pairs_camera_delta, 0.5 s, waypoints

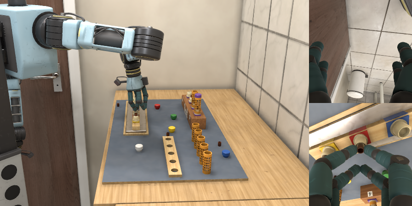R -59 16 1378, 17 94 30, 30 -34 89, 7, tips 19 -11 131, 19 12 131, -19 6 129, -19 -7 129. L -714 334 1665, -29 86 43, 7 47 -88, 112, tips 19 66 131, 19 -66 131, -19 -66 131, -19 66 131. Base. Camera 1463, 0 -94 -34

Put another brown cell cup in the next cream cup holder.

R: position x=+0 y=+0 z=+0 grip=+10 thumb thumb_x=+0 thumb_y=-6 thumb_z=+0 index index_x=+0 index_y=+6 index_z=+1 middle middle_x=+0 middle_y=+5 middle_z=+0 ring ring_x=+0 ring_y=-5 ring_z=+0 | L: position x=+0 y=+0 z=+0 | base forward=+0 left=+0 turn_left=+0.0
